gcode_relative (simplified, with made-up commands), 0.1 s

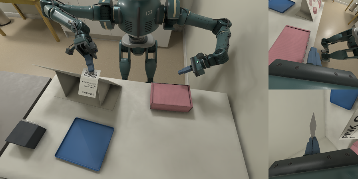R 586 -187 353, 89 34 -29, -33 8 -94, 0. L 421 257 157, -5 -77 -64, -100 6 0, 0. Base. Camera 933 3 738, -55 -3 -83, -3 100 -1

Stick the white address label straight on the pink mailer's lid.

T1 G91 G1 X0.0 Y0.0 Z0.0 A0.0 B0.0 C0.0 S0.4
M100 (base) 0.5 4.3 0.0
